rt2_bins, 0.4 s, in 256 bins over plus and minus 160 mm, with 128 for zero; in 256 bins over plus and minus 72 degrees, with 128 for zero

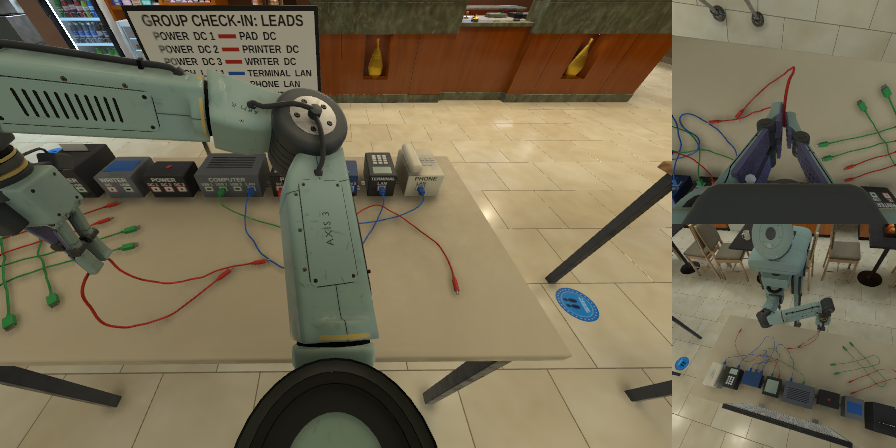R 460 383 990, -1 1 -100, -11 99 1, 3. Base. Head 0 46. Camera 237 0 1295, 70 0 -72, 0 -100 0

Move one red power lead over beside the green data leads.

0 121 194 60 127 128 128 255 128 128 128 128 128
